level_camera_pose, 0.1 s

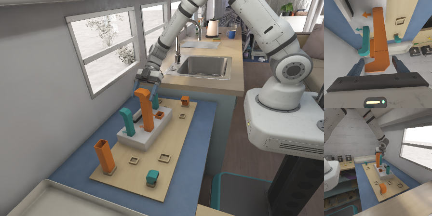R -110 369 663, -34 66 -66, 89 0 -46, 83. Camera 628, -3 55 84, 100 6 0
R472592416466566434589500454083

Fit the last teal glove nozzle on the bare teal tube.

R474585417466566433589500455083
